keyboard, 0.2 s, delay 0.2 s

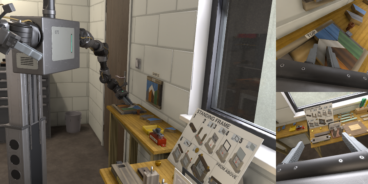R -313 77 825, 84 50 23, 30 -7 -95, 110. L -39 516 1957, 68 62 -39, -49 0 -87, 26. Base. Camera 558, 1 21 98, 100 -5 0

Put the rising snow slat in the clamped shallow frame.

L> z31
